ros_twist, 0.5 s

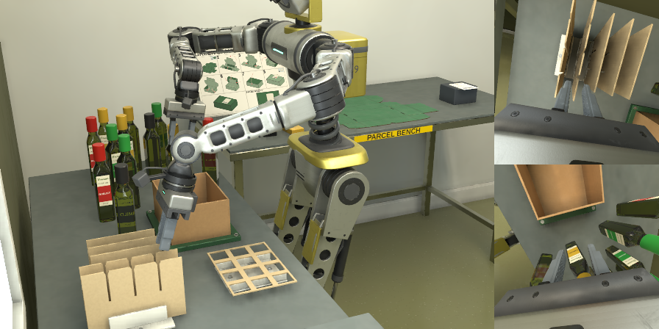R 384 -102 957, 21 0 -98, 98 2 21, 42. L 540 440 924, 31 3 -95, 2 -100 -3, 22. Base. Camera 714 1587 1522, -28 -89 -35, -95 31 -3

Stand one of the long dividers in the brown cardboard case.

right_twist: {linear: {x: 0.002, y: 0.001, z: 0.001}, angular: {x: -0.01, y: 0.01, z: 0.01}}
right_gripper: {position: 0.042}
left_twist: {linear: {x: -0.001, y: 0.000, z: -0.022}, angular: {x: 0.00, y: 0.00, z: 0.02}}
left_gripper: {position: 0.022}
cmd_vel: {linear: {x: 0.000, y: 0.000}, angular: {z: 0.000}}
